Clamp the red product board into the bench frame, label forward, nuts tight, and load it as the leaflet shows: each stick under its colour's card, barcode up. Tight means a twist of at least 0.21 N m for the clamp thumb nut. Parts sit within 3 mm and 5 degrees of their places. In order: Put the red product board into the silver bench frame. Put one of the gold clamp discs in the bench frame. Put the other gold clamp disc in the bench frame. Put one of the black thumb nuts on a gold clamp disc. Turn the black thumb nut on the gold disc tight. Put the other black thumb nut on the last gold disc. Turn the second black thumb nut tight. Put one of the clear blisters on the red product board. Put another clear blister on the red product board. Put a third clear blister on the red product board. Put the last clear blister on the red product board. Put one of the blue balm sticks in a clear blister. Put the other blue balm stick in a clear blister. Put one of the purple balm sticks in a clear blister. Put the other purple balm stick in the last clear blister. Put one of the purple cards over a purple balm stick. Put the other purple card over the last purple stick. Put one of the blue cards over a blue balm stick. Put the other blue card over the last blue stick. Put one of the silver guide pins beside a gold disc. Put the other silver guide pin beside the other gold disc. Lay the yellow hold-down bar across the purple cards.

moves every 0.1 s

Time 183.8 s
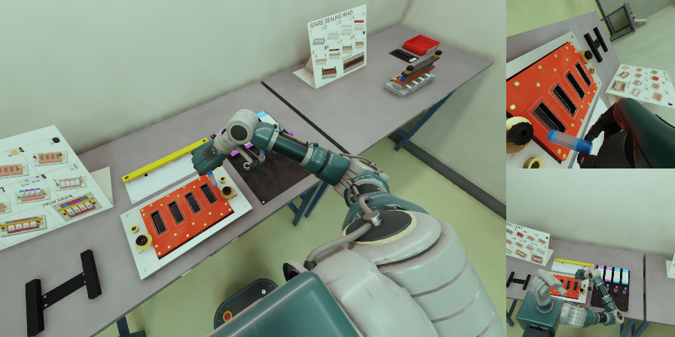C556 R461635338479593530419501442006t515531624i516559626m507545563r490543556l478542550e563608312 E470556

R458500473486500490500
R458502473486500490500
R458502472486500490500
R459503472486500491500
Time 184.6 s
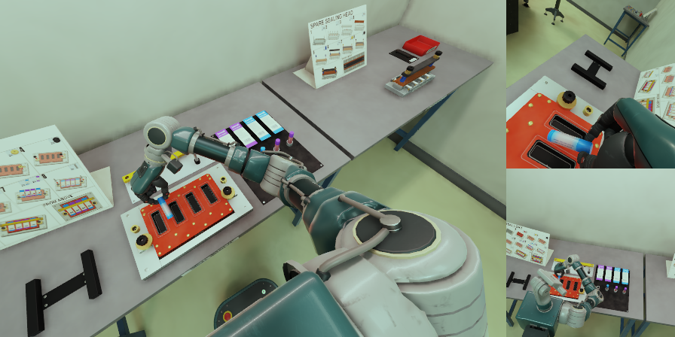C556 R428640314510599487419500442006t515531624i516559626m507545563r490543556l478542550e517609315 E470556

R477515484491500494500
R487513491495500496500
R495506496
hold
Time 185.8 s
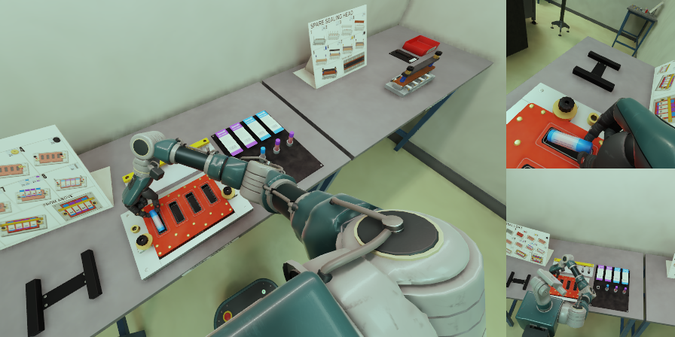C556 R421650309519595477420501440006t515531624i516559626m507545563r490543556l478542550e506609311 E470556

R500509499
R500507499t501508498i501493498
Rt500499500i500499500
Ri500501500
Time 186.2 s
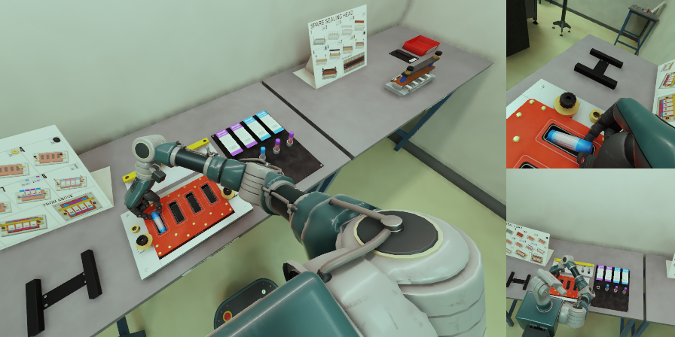C556 R421652309519595477420501440007t515530625i516559626m507545563r490543556l478542550e505609311 E470556

Rt500499500i500501500
Rt500499500i500502500
Rt500498500i499503500
Rt500495499i499507499m500498503r500500503l500498503
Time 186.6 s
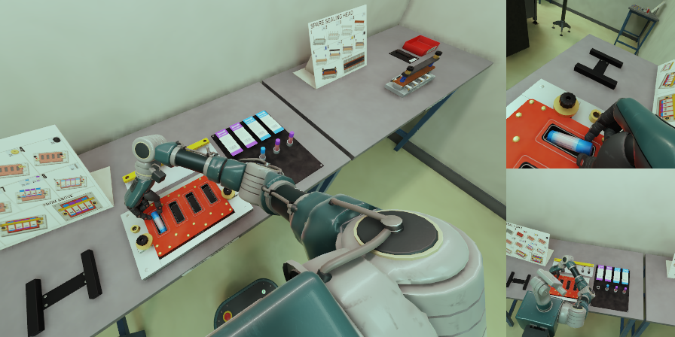C556 R421652309519595477420501440010t515528625i515562626m507545563r490543556l478542550e505609311 E470556

Rt500497500m500498505r500499504l500499503
Rt500499500i500504500m500499508r500498507l501498505
Rl501499503
Rm500500504r500500503l501498503
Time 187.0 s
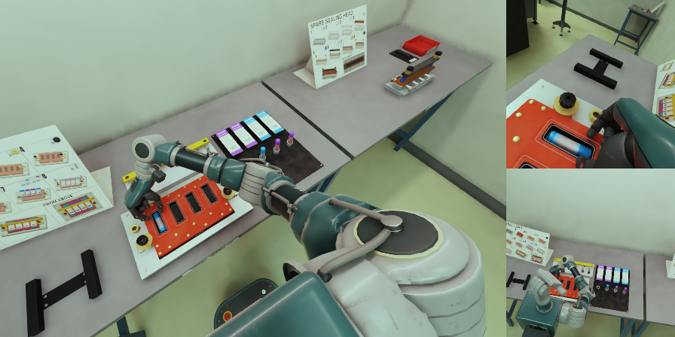C556 R421652309519595477420501440015t515526624i515568626m507543571r490541563l478540555e505609311 E470556

Rm500500502r500500502l501499503
Rm500500502r500500502
Rr500500502
Rm499501502r500500502l500500501
R500497498l500500501
R500491498
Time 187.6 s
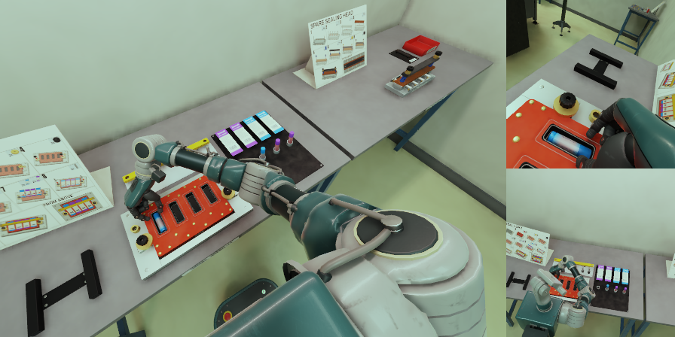C556 R421652309519595477420501440015t515526624i515568626m506544574r490541566l479539559e505609311 E470556

R508488504503500502500t500497500i500503500
R522489513508500506500
R536492520511500508500t500498500i500502500
R544493524513500509500
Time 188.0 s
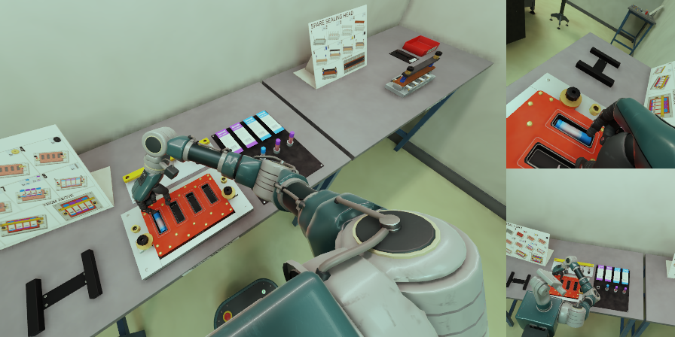C556 R429648315512598487420501440019t515523624i515570626m506544574r490541566l479539559e518611314 E470556

R546494526513500510500
R545495527513500510500
R545496527513501510500
R545496527513501509500
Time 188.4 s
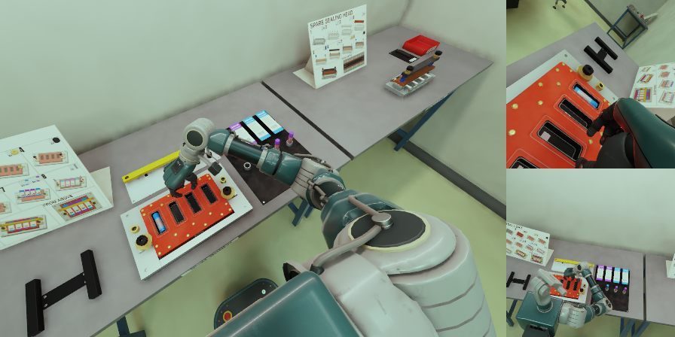C556 R448645328496600507419501441019t515523624i515570626m506544574r490541566l479539559e543612315 E470556

R546496527513500509500
R545496527513500509500
R545496527513500509500
R546496527513500509500
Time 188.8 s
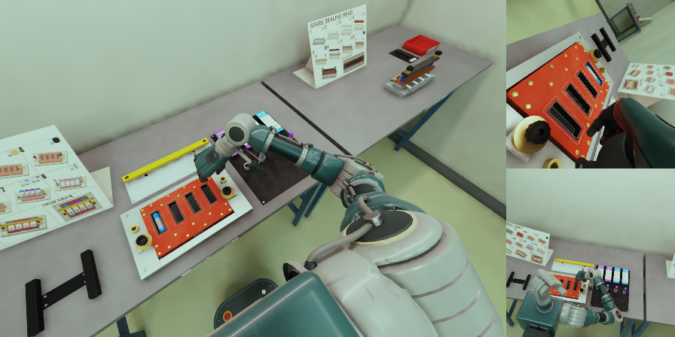C556 R468643341482595526419501441019t515523624i515570626m506544574r490541566l479539559e566608311 E470556

R546497527513500509500
R546497528513501510500
R545497528513501510500
R545498527513500509500
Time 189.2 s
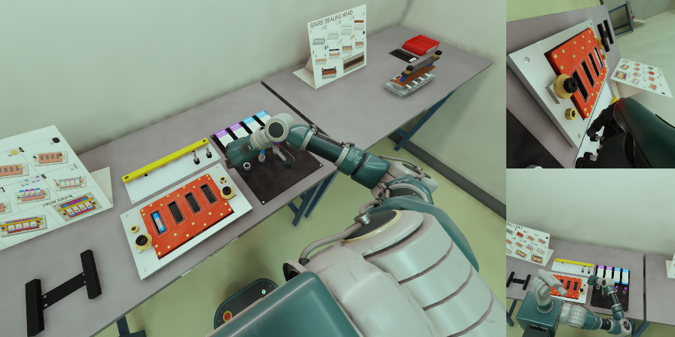C556 R485642353470586542419500442019t515523624i515570626m506544574r490541566l479539559e586600303 E470556

R546498527514500509500
R546498528514501510500e523495475
R541499525513501509500
R533500520512500508500
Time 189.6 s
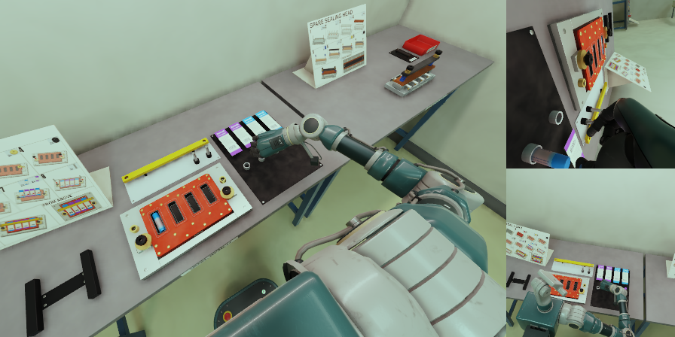C556 R506640367458568559418500442019t515523624i515570626m506544574r490541566l479539559e596596293 E470556

R521500512508500505500
R508500504504500502500
R501499500
hold
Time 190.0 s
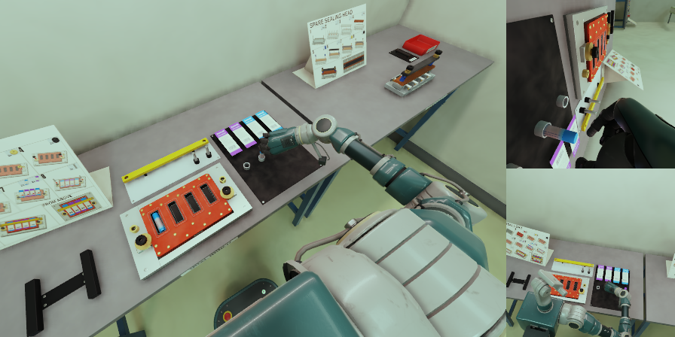C556 R511639371454561564419500442019t515523624i515570626m506544574r490541566l479539559e596599289 E470556

hold
R494508498
R491516498
R493517498
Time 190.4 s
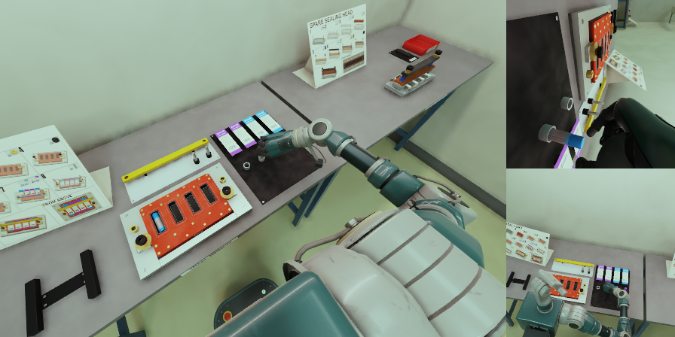C556 R509644371454561564419500442019t515523624i515570626m506544574r490541566l479539559e595601289 E470556

R497513498
R498507498
hold
hold
R500499499t500504500i499496500
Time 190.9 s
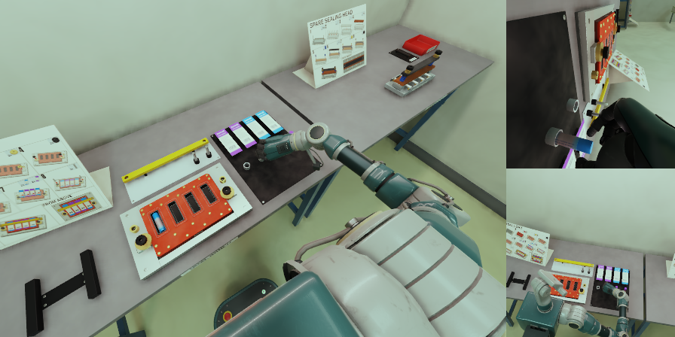C556 R509647371454561564419500442019t515523624i515570626m506544574r490541566l479539559e593604289 E470556

Rt500506500i499494500
Rt500506500i500494500
Rt500505500i501493500
Rt500504500i501493500
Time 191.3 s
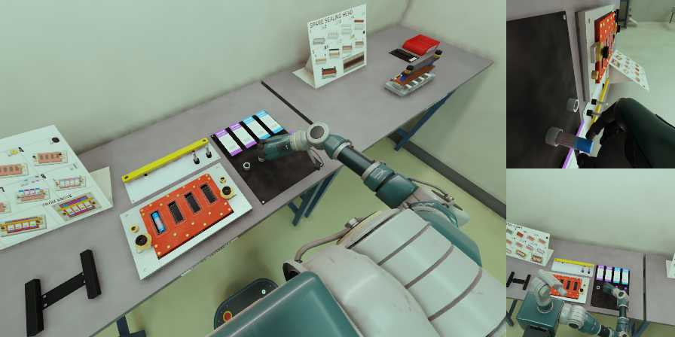C556 R509647371454561564419500442009t515530625i515564626m506544574r490541566l479539559e593603289 E470556

Rt500504500i500493500
Rt500501499i500497499
Rt501507498i501493497m500500499r500500499
Rt501513496i502488495m500500497r500500497l501501498
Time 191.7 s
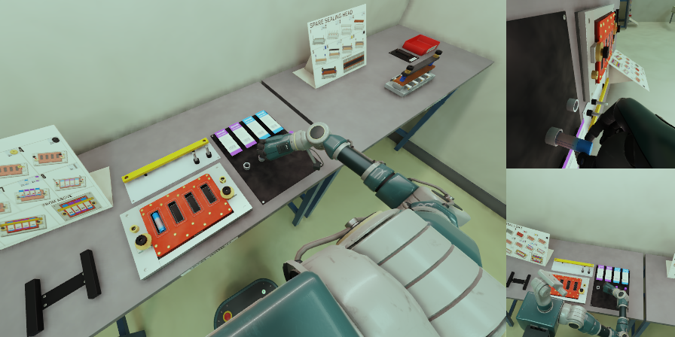C556 R509647371454561564419500442007t515530624i516560626m506544574r490541566l479539559e593604289 E470556

Rt501516495i502486495
Rm500500497r500500497l501500497
Rm500500497r500500497l500500497
Rm500500497
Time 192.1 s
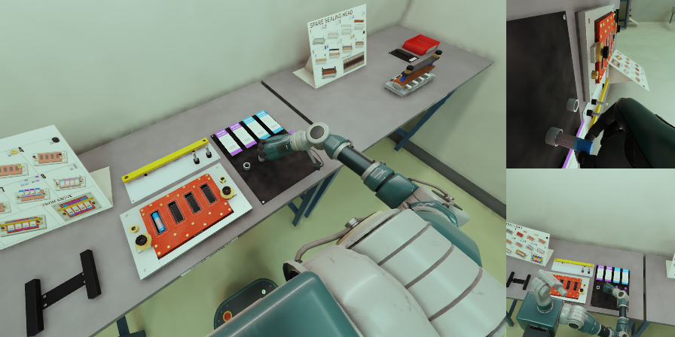C556 R509647371454561564419500442005t515532624i516559625m506544571r490541562l479539556e593603289 E470556

Rm500500497r500500497l500500498
Rm500500497l500501498
Rm500500497r500501497l500501498
R500496499
R500492499m500500497r500501497l500501498
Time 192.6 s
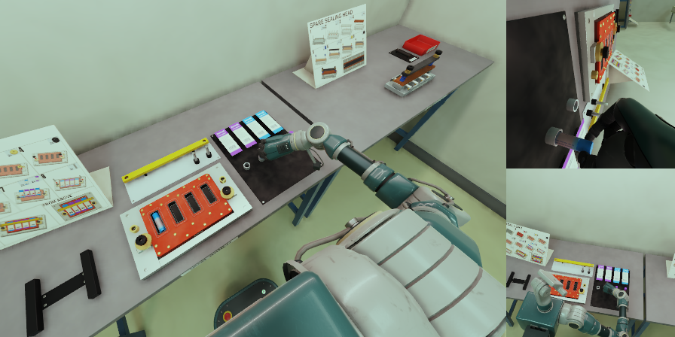C556 R509646371454561564419500442005t515532624i516559625m506545566r490541558l479540553e593603289 E470556

R500488499
R499486498e506489504
R495481496497500498500m500500498r500501499l500501499e507484509
R489478493494500496500
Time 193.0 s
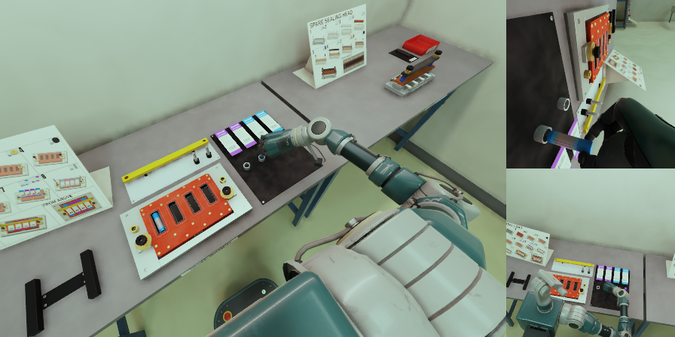C556 R508640370455563563419500442005t514532624i516559625m506545564r490542556l478541551e596599291 E470556

R481480489490500493500
R475485485487500491500
R472488483486500490500
R471491481486500490500
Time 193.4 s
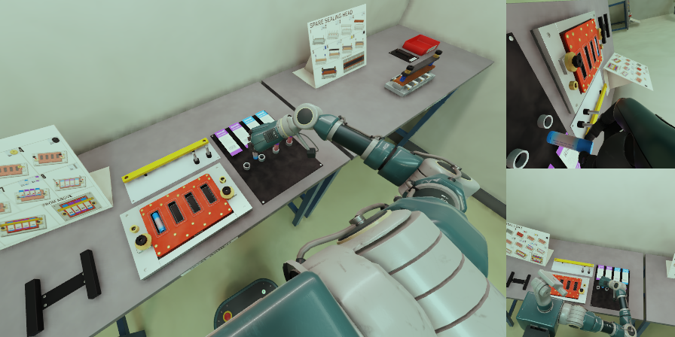C556 R499634365464578551418500442005t514532624i516559625m506545563r490542556l478542551e593592301 E470556

R470493481485500490500
R469494481485499490500
R469495481485499490500
R469497481485500490500
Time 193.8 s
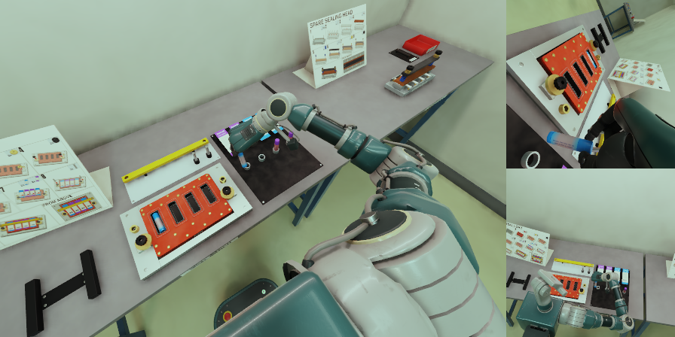C556 R487633356477592531419500442005t514532624i516559625m506545563r490542556l478542551e581596311 E470556

R469498481486500490500
R469499480486500490500t503514496
R470500481486500490500
R470501481486500490500
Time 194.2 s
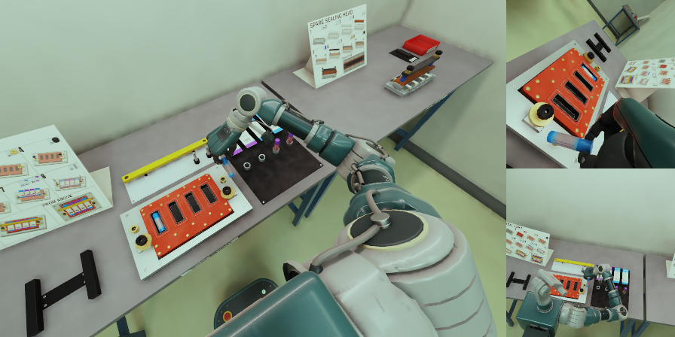C556 R474633347492599511419500442005t515532624i516559625m506545563r490542556l478542551e564599319 E470556

R470503481485500489500
R470506482485500489500
R472510483486500490500
R474515484487500491500
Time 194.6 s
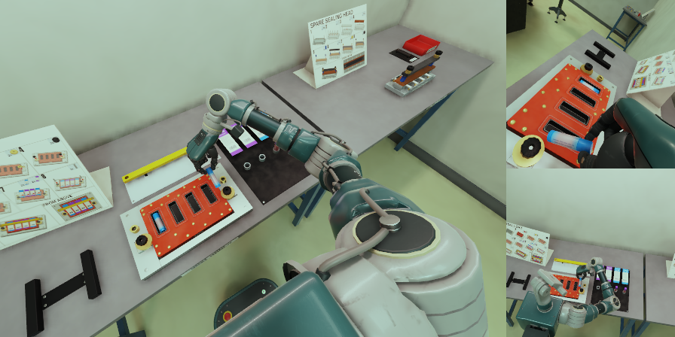C556 R463636339509599488419500442005t515532624i516559625m506545563r490542556l478542551e546601323 E470556

R481520488490500493500
R489523492494500496500
R496515496
hold
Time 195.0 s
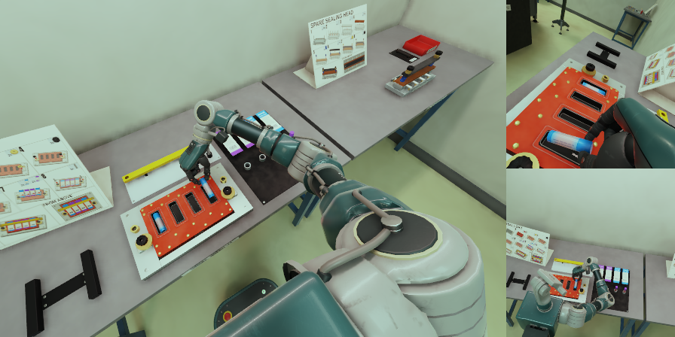C556 R458644336516596477419500442005t515532624i516559625m506545563r490542556l478542551e537604322 E470556

hold
hold
R500506496500500499500
R501513494
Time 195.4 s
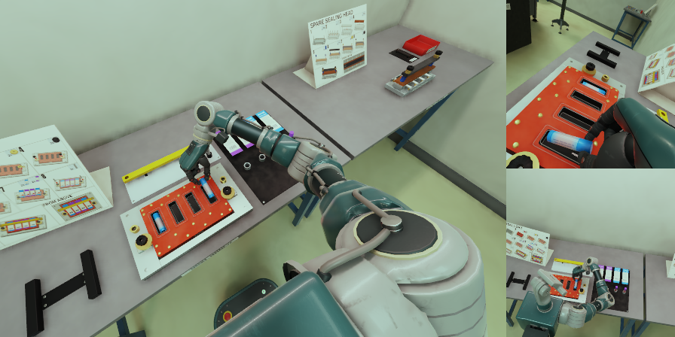C556 R457645335516596478419500442005t515532624i516559625m506545563r490542556l478542551e537604322 E470556

R501514495499500499500
R500511497
R499510498
R500509498t501511497i501490497
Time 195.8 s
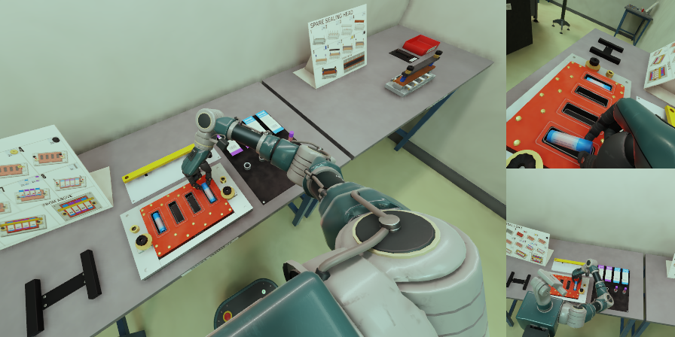C556 R458651334517596476419500442005t515532624i516559625m506545563r490542556l478542551e536606321 E470556

Rt500504499i500497499
Rt500499500i500501500
Rt500499500i500501500
Rt500498500i500501500
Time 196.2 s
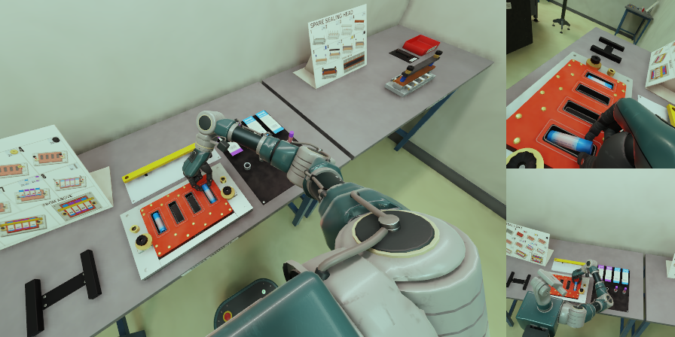C556 R458652334517596477419500442008t515530624i515561626m506545563r490542556l478542551e536606320 E470556

Rt501498500i500502500
Rt500495500i499506500m500500502r500499501l500499501
Rt500496500r500497503
Rt500498500m500499507r500498506l501498505
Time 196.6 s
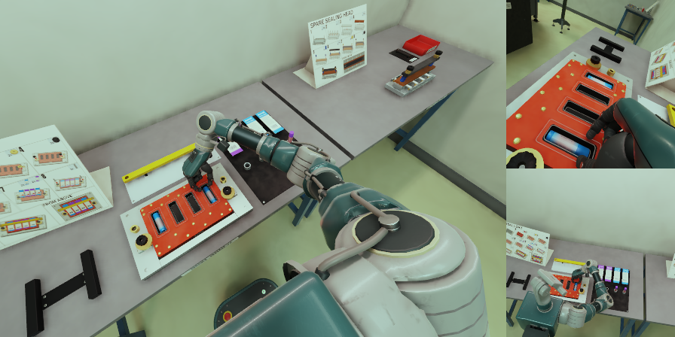C556 R458652334517596477419500442015t515526624i515567626m506545565r490540558l478541552e537606320 E470556

Ri500501500m500499504l501499504
Rm500499507r500500503l501499506
Rm500500505r500500502
Rm500500505r500500502l500499504
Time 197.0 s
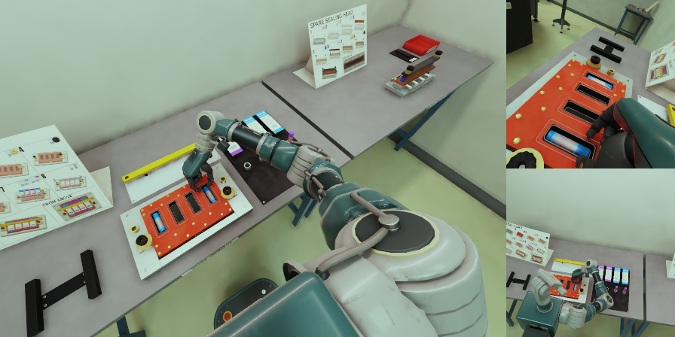C556 R458652334517596477419500442015t515526624i515568626m506543572r490540563l479539558e537606320 E470556

Rr500500502l500500502
Rr500500502l500500501
Rr500500502
R499494499
R501489500501500501500t500498500i500502499
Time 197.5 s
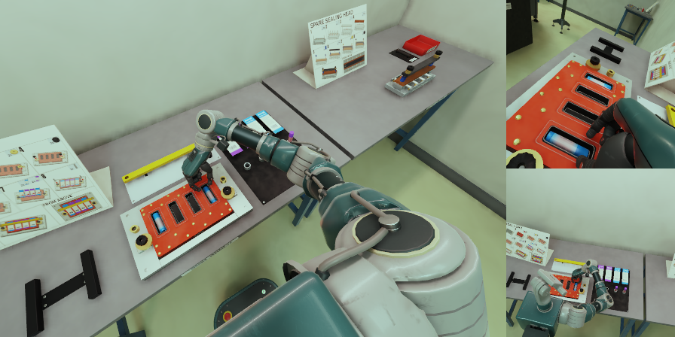C556 R458650334517596477419500442015t515526624i515568626m506543574r490540566l479539559e537606320 E470556

R511488506505500504500t500497500
R523490512510500507500i500502500
R533492517513500509500t500499500
R537493520515500510500
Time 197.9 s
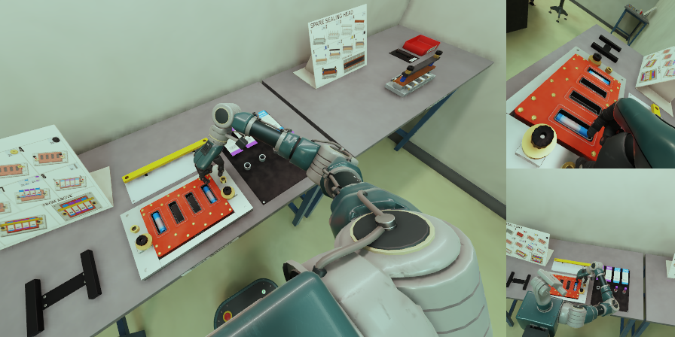C556 R468646341506600492419500442018t515523624i515570625m506543574r490540566l479539559e549605320 E470556

R539494522515500511500e549490492
R539495523515500511500
R540495523515500511500
R541495523515500510500
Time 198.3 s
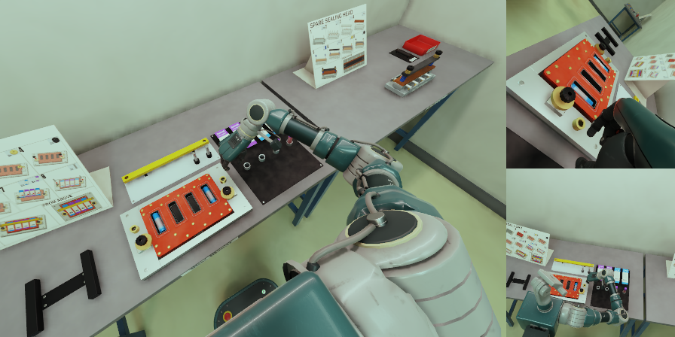C556 R485644353489598515419500442018t515523624i515570626m506543574r490540566l479539559e570600315 E470556

R541495524515500510500
R541496524516500511500
R541496524516500511500
R541496523515501510500
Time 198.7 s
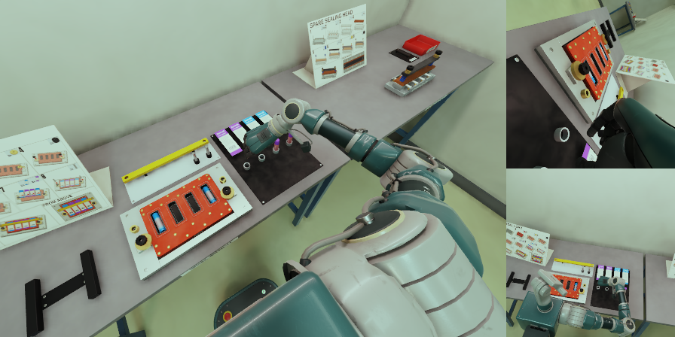C556 R502642365473589537419500442018t515523624i515570626m506543574r490540566l479539559e587594306 E470556

R540497524515501510500
R539497523516500511500
R539498523516500511500
R537498521515500510500
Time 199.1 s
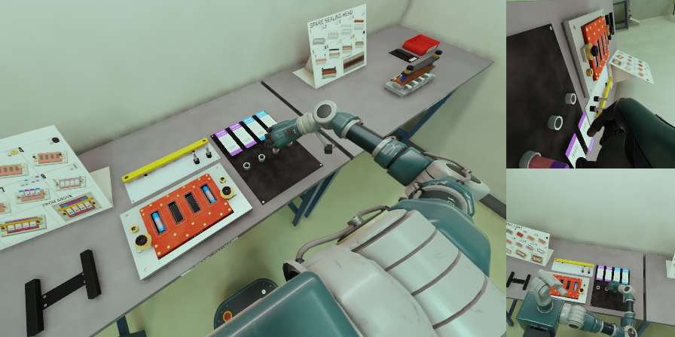C556 R519640376460572556418500442018t515523624i515570626m506543574r490540566l479539559e596592297 E470556

R529499517513500508500
R520500512510500506500
R510500506506500503500e499505496
R503499501
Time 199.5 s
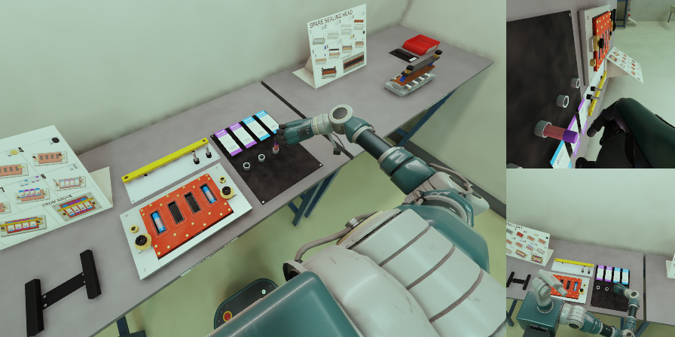C556 R526640382454561564419500442018t515523624i515570626m506543574r490540566l479539559e597596293 E470556

hold
hold
hold
R495508497
R492515497
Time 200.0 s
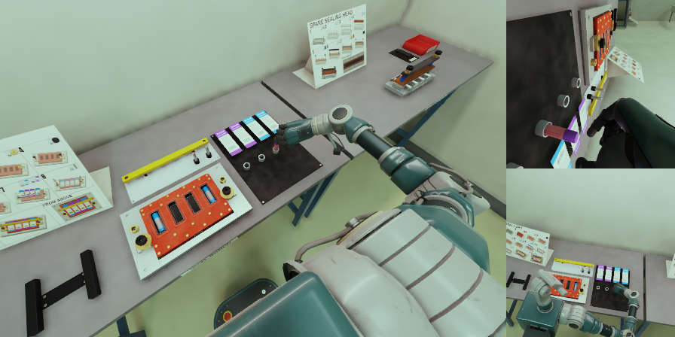C556 R525641381455562564418500442018t515523624i515570626m506543574r490540566l479539559e596596293 E470556

R493516497
R497513498
R499507498
R499502498
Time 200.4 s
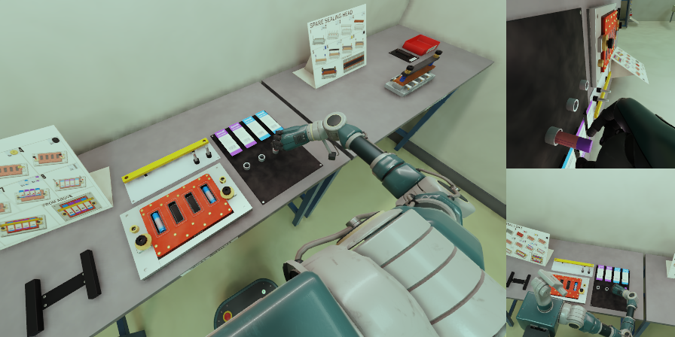C556 R524647381455562564418500442018t515523624i515570626m506543574r490540566l479539559e594600292 E470556

hold
Rt500503500i500497500
Rt500505500i500495500
Rt500505500i500495500
